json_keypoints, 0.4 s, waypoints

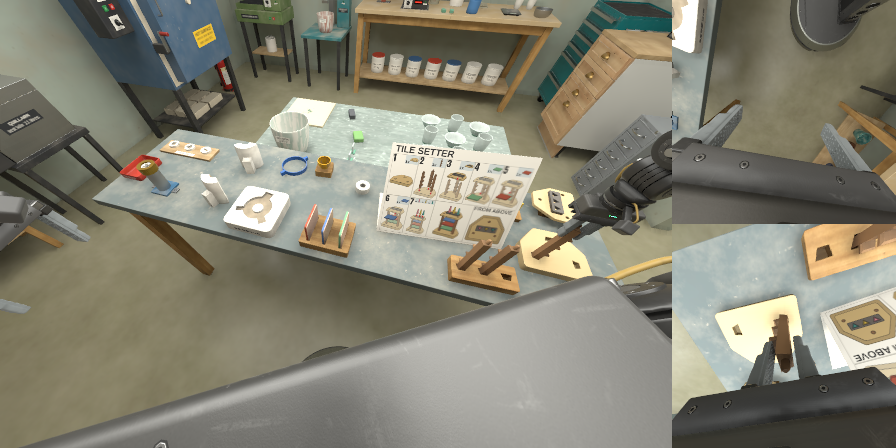R 283 -724 159, 1 0 -100, 53 85 0, 27. L 380 380 345, 0 0 -100, -94 35 0, 110. Base. Camera 121 -19 671, 56 -15 -81, -25 -97 0
{"right": {"points": [282.1, -723.9, 278.7, 270.7, -744.2, 158.7, 295.2, -704.5, 158.7]}, "left": {"points": [379.8, 379.8, 464.7, 319.1, 402.3, 344.6, 441.0, 357.3, 344.8]}, "base": [0.0, 0.0, 0.000]}

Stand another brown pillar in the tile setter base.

{"right": {"points": [282.3, -723.7, 300.2, 269.8, -745.3, 180.2, 295.9, -702.9, 180.1]}, "left": {"points": [379.7, 380.0, 464.6, 318.9, 402.5, 344.5, 440.9, 357.5, 344.7]}}
